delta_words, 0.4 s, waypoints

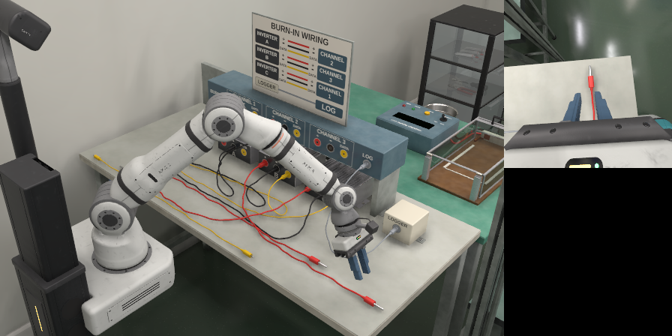R 289 1091 1217, 30 91 -28, -70 1 -71, 25. Camera 1173, 0 53 85, 100 1 0

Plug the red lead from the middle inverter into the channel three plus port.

R right 20 down 21 near 32 tipnear 1 cw 2
